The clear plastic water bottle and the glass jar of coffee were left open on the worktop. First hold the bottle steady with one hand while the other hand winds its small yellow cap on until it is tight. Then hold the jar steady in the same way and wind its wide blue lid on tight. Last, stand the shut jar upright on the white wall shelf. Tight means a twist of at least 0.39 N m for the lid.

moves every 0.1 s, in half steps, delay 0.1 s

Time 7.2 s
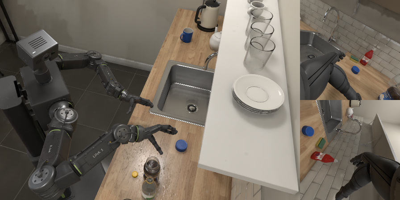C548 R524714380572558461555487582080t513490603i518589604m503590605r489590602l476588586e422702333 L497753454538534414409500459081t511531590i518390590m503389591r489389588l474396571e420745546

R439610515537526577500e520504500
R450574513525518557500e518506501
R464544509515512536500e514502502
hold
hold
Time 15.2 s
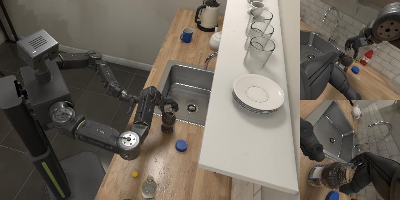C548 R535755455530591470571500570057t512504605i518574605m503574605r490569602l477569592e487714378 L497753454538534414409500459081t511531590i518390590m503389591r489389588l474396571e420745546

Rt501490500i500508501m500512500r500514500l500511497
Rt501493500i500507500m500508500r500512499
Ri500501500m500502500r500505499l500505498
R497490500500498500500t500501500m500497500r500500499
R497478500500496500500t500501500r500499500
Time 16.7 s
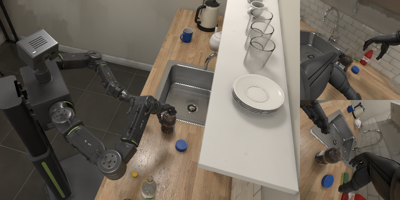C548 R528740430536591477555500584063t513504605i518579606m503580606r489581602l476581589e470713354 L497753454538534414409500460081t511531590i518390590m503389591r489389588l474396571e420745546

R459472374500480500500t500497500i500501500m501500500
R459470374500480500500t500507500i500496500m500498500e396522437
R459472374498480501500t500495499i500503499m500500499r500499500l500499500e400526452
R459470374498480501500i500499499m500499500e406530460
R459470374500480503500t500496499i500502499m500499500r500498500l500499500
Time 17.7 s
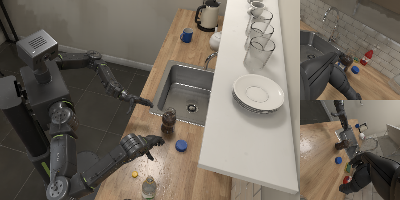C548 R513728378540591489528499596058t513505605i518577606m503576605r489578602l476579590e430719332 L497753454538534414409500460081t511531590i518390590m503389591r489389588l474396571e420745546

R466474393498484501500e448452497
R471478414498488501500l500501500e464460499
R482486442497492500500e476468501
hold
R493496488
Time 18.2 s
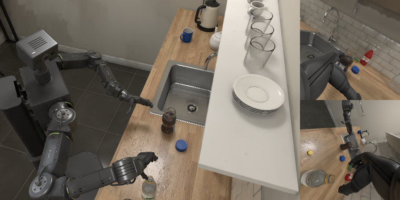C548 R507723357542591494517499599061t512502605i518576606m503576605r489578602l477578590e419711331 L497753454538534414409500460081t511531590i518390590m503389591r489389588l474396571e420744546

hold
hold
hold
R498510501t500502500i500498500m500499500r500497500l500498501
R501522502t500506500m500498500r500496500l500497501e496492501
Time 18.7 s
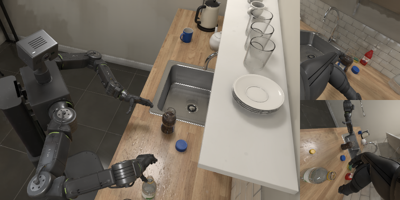C548 R506723355542591493516500599061t512502605i518576606m503576605r489578602l477578590e419710331 L497753454538534414409500459081t511531590i518390590m503389591r489389588l474396571e420744546

R504540502t500502500i500499500l500498501e488486501
R506554501t500505500i500498500m500498500r500497500l500497501e487478502
R506560501t501516499i500491500m500495500
R504560499t500502500i500496500m500496500r500497500l500497500
R503552500t500505500i500497500m500496500
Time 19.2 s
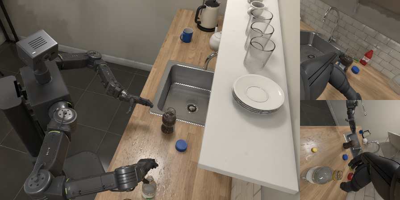C548 R508733355542591493516500599044t513514604i518570606m503572605r489573602l477574592e417707332 L497753454538534414409500459081t511531590i518390590m503389591r489389588l474396571e420745546

R500544500t500493500i500502500m500499500l500501499
R497532500l500501500
R496522501m500501500
Rt500498500l500499500
hold
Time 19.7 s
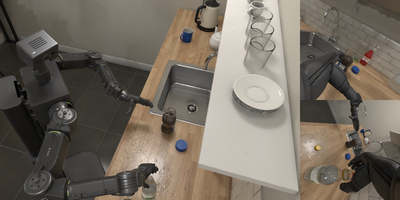C548 R508741355542591493516500599049t513508604i518571606m503570605r490571602l477573592e416709331 L497753454538534414409500460081t511531590i518390590m503389591r489389588l474396571e420745546

hold
Rt500503500i500498500m500497500r500497500l500497500
Rt500509500i500492500m500492500r500491500l500492500
Rt500512500i500489500m500488500r500488500l500487500
Rt500511500i500488500m500488500r500488500l500488500
Rt500510500i500487500m500488500r500489500l500489500
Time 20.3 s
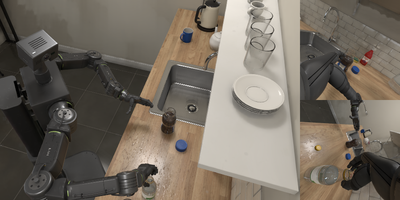C548 R508741355542591493516500599032t513517605i518562606m503561605r489561602l477562592e416709331 L497753454538534414409500459081t511531590i518390590m503389591r489389588l474396571e420745546

Rt500509500i500494500m500495500r500496500l500495500
Rt500501500i500494500m500500499r500496500l500496500
Rt501512496i499492497m500496498r500495500l500496500
Rt502525490i499485494m500492497
Rt503527489m500492497
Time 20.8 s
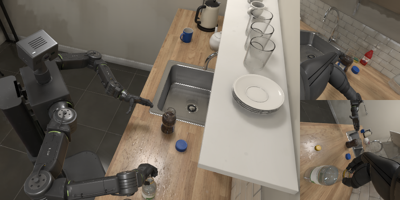C548 R508741355542591493516500599019t513523604i518554606m503555605r489551602l477552592e416709331 L497753454538534414409500459081t511531590i518390590m503389591r489389588l474396571e420745546

Rt502524491i499485495m501490497l500499500
Rr500498500l500498500
hold
hold
R498488501t502522491i499486495 L499500496t501497502i500503503m500503502r500503502l501501501
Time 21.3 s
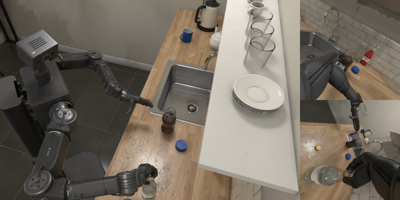C548 R508741355542591493516500599017t513524604i518553606m504555606r489548602l477549592e416709331 L497753454538534414409500460081t511531590i518390590m503389591r489389588l474396571e420745546

R497476502t501521492 L503504490t501496503i500502502m500502501r500505504l501503503
R498464514i500487495m500491496 L508508481t501498501m500503502r500502502
R497456532t501523491i500485495m500490496 L511510474t501497502i500505504m500505504r500505504l501503503
R498460561t501526489i499484494 L512512469t500498502
R499470586t501528488i498484494m501488495 L515514466t500497503i500505504m500505504r500505504l500502502
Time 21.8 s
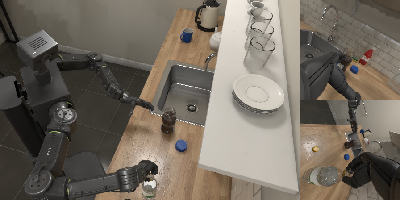C548 R509736358542591493516500599017t514524604i518553605m503555606r489548602l477549592e416708331 L499755450538534414409500460081t513528592i518394594m503394595r489394592l476401577e422746543

R500482604i499484494 L517516465t500497503i500505504m500505504r500504503
R500490614t501527489r501496499 L517516465t500497502i500505503m500505503r500504503l500501501
R501494619 L515516466t500497502m500504502e519506461
R501496622t501525490i498486495m500489495r500497499 L513514468t500496502i500502501m500502501
R500496624t501524490i498487495r499500500 L510510473t500496502
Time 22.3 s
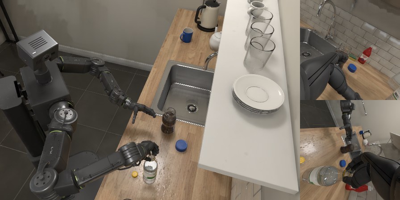C548 R509734380541591492516501599016t514525604i519552605m504555606r490546602l477549592e421705332 L503759443538534414409500460081t513523596i517401598m503401599r489400597l476404579e425749536

R500496624t500522491r500501500 L507508480t500490504i500506503m500503501
R500496624t500521492i499487496m501490496 Lt500499501i500500501m500500501
R501496622i499488496 Lt500494503i500503502m500502501
R501498619r500499500 Lt500504499i500498499m500499500
R499500613t500520493
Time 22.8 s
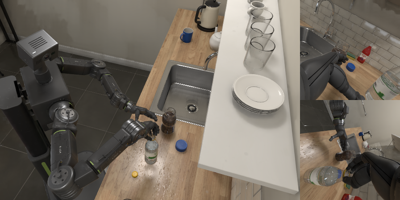C548 R510734405541591492516501599017t514524604i518553606m503555606r490546602l477549592e436704335 L505760440538534414409500460081t513515600i517404601m503403601r489401597l476404579e427750531

R499506593
R498514571i499488496r500501500
R498524541t499519493
R495530521
R495528506
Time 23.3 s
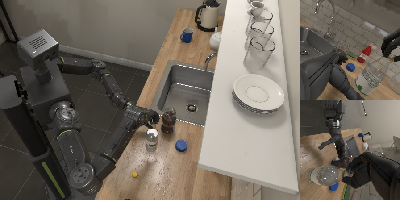C548 R511737421542591493516500599017t513524604i518553606m503555606r490546602l477549592e451710340 L505760440538534414409500459081t513520599i517402599m503402600r489401597l476404579e427750531

R496522501t500521492
R496512501
hold
hold
hold
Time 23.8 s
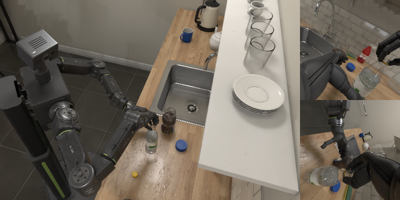C548 R511741422542591493516500599017t513524604i518552606m503555606r490547602l477549592e451710340 L505760440538534414409500459081t513520599i517402599m503402600r489401597l476404579e427750531

hold
R498502501t500511497i499494498m500494498
Rt501500500i500499500m500499500 L497498500
Rt500499500i500501500m500501500r500501500l500501500
Rt500499500i500502500m500502500r500502500l500502500
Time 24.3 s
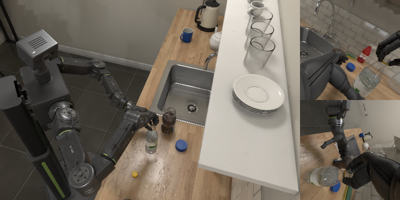C548 R511741422542591493516500599020t513522604i518553606m503555606r490547601l477549592e451710340 L505760439538534414409500460081t513520599i517402599m503402600r489401597l476404579e427750531

Rt500499500i500503500m500503500r500503500l500503500
Rt500499500i500503500m500503500r500504500l500504500
Rt500493500i500509500m500507500r500514500l501509500
Rt500487499i500513499m500512499r500517501l499515501
Rt500486499m500509499r500513501l499514500
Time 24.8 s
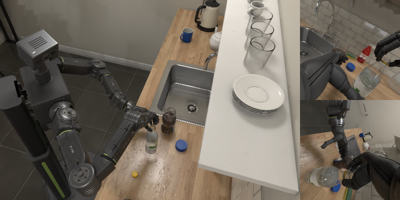C548 R511742422542591493516500599032t513516605i518560606m503562606r489557602l477557592e451710340 L505760439538534414409500459081t513520599i517402599m503402600r489401597l476404579e427750531

Rt500493500r500509500l500511499
Rt500500501l501505499
hold
R497490500500498500500t500502500l500501500
R496476501498496501500i499501501l500501500
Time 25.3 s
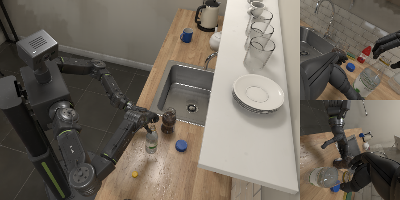C548 R511742422542591493516500599047t513509605i518569605m503569605r489569602l477570592e451710340 L505760439538534414409500459081t513520599i517402599m503402600r489401597l476404579e427750531

R490456497497492502500m500501500r500501500l500501500
R478438494494488505500t500499500l500501500
R458432484493484508500i500501500m500502500r500502500l500501500
R431436471492480509500r500501500l500501500
R421460457492480509500t500499500i500501500r500501500l500501500e442480476
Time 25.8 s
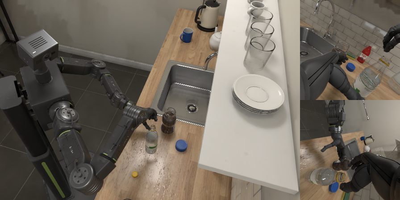C548 R507732420540592493509504600049t513509605i517570606m503570605r489571602l477572592e452710340 L505760439538534414409500460081t513520599i517402599m503402600r489401597l476404579e427750531

R422494446490480507500t500499500i500501500r500501500e420478470
R438538436490480507500t500498500i500501500m501501500
R456576431490480510500r500501500l500501500
R471602427490480510500i500502500m500502500r500501500l501500501
R478614427490480510500t500499500i500501500m500501500r500501500
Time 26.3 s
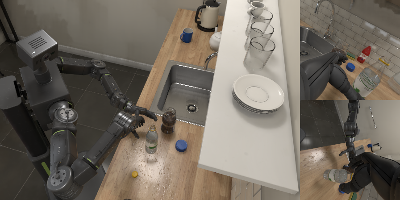C548 R494736408536593493493510599052t512507605i517571606m504572605r489572602l476574592e436705334 L505760439538534414409500460081t513520599i517402599m503402600r489401597l476404579e427750531

R480618425492480509500t500499500i500502500m500501500r500502500l500501500
R480618425490480507500t500499500m500501500
R480616425490482507500t500499500
R481614427490482507500t500499500
R482600436490484507500l500501500
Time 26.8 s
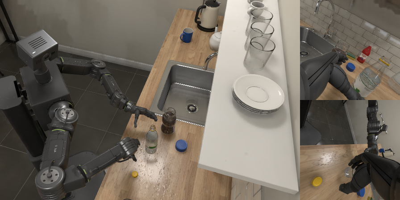C548 R491761392532595492479515596055t512506605i518573606m503573605r489574602l477575592e425703333 L505760439538534414409500460081t513520599i517402599m503402600r489401597l476404579e427750531

R486580448492486506500
R489552466
hold
R495508494497498500500
hold
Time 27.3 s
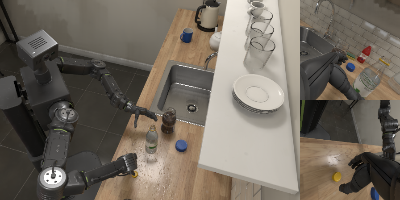C548 R489775383529595491471518594055t512506605i518573606m503573605r489574602l477576592e425704333 L505760439538534414409500459081t513520599i517402599m503402600r489401597l476404579e427750531

hold
R497498502
Rt500501500i500499500m500499500r500499500l500499500 L497500500t500497501i500502501m500502501r500503502l500503502
R498504501502500506500t500504500 L500502490t500494502i500503501
R503510500504500512500t500502500m500498500r500498500l500498500 L503504480t500497501i500502501m500502501l500501501
R507520500507500520500t500504500i500499500 L510508463t500498501r500504502l500502502
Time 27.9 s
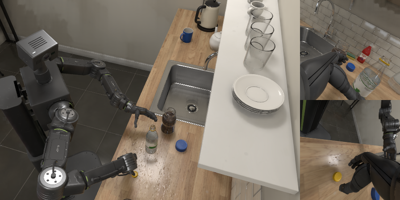C548 R489775383529595490470518594053t513507605i518573606m503573605r489573602l477575592e425704333 L505760439538534414409500459081t512517599i517404600m503403601r490403598l477406581e427750531

R512528499509500526500t501510500i500495500m500497500r500498500l500498500 L513512450t500489503i500506502m500503500r500505503l500504503e517506450
R513534498511500532500t500501500i500501500m500499500l500499500 L515512444t500499501i500503502m500504503e519506441
R515538496509500533500t500505500i500498500m500497500r500498500l500499500 L515510444t500500501i500502502r500505502l500505503e519502441
R512538499509502528500t499496500m500499500l500499500 L515506449t500502501i500501502m500503503r500504501
R507536500507502522500i500499500m500499500r500498500 L514502455t500498501i500504502m500505501r500504500l500503502
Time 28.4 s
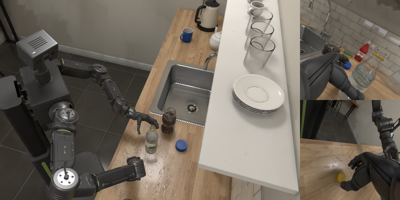C548 R491781383510599497468506594045t513512605i518571606m504570605r489571602l477572592e435708334 L508763429538534414409500460081t512512602i517408602m503407604r490409602l477411585e430751521

R503532500t500497500i500499500l500499500 L513500460t500495502i500506502m500505501
R500530500502500506500 L511498464t500490503i500505502r500501500
R497524500 L509498471t500497501i501500500l500499500
R497518500 L506498478i500501500m500501500l500501500
L503498488
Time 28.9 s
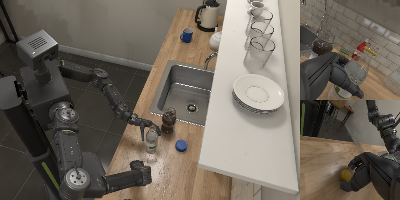C548 R492789383500600500468500595046t513510605i517569606m504569605r489569602l477571592e442711336 L512763421538534414408500460080t512505605i517412605m503413605r490413602l476413586e433751512

hold
R497498502 Li500497499
R497498502t500502500i500498500m500497500r500497500l500497500 Lt500495501i501496499m500503500r500503500l500503502
Rt500508500i500492500m500492500r500492500l500492500 Lt500493501m500505500r500505500l500505502
Rt500511500i500488500m500488500r500488500l500488500 Lt500494500m500505500r500505500
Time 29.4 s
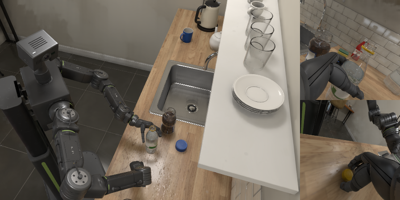C548 R492790383500600500468500595045t513510605i517569606m504568605r489568602l477570592e442711336 L512763419538534414409500459080t512507604i517415606m503414605r490413602l477418589e433751510

Rt500511500i500488500m500488500r500488500l500489500 Lt500496500m500505500r500505500
Rt500504499i500496499m500499500r500494500l500495500 Lt500497500m500505500r500505500l500506501
Rt501516496i500492498m500497499r500497500l500497500 Lt500496500m500505500r500505500l500509501
Rt503529489i500486495m500494497 Lt500496500m500505500r500505500
Rt504534485i499481493m500490496r500499500 Lt500496500m500501500r500505500
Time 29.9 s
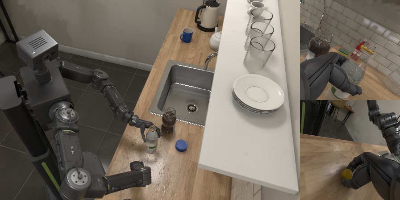C548 R492790383500600500468500595026t513520604i518558605m503559605r489555602l477557592e442711336 L512763419538534414409500459069t512499605i518413605m504422605r490422602l477428591e433751510

Rm500489496 Lt500496500m500499500r500505500l499500501
Ri499478492m501486495r500497500l500497500 Lt500494500i499503501m500502500r500499500l499493500
Lt501480499i499511503m500507500r500499500
Rt503531486i499477492 Lt502467494i499519503m500511499r500501500
Lt502465492i500518502m500513498r500507500
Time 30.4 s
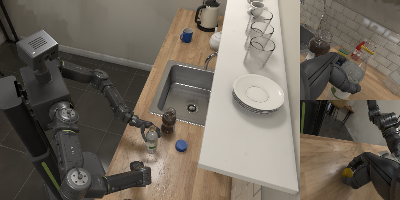C548 R492790383500600500468500595023t513524604i519559605m503560605r489552602l476554592e442711336 L512763419538534414409500460061t513493605i517417606m504423605r490423602l476423591e433751510

Lt502465491i500515501m500515498r500508500l501502501
Rt502530487i500478493 Lt502465490i500513500m500516498r500508500
Lt502465490r501508500
Li500511500l500502501
Rt503528489i498481494m501488496
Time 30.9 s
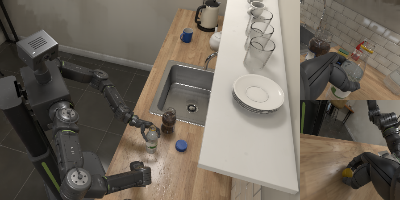C548 R492790383500600500468500595023t513523604i519558606m503559605r489552602l477553592e442711336 L512763419538534414409500460053t513490605i517425607m503424605r489425602l477425592e433751510

Rt503526489i497482494
R498490501t503525490i497483494
R498478501t503524491m500489496
R496454505t503525491 L496500501
R496428511t503526490 L496502501
